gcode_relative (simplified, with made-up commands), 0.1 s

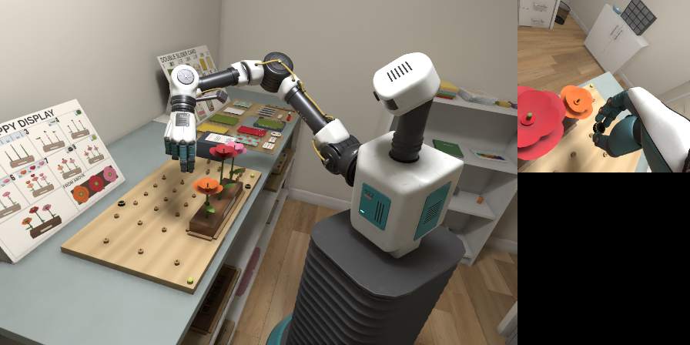R 482 -337 201, 1 4 -100, 42 91 4, 15, tips 15 32 124, 24 62 125, 6 62 125, -10 41 61, -21 40 55. Base. Camera 767 368 618, -52 -70 -49, -84 54 11

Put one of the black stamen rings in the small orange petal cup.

G91 G1 X-7.3 Y14.3 Z3.0 A-0.6 B0.0 C1.8 S0.6
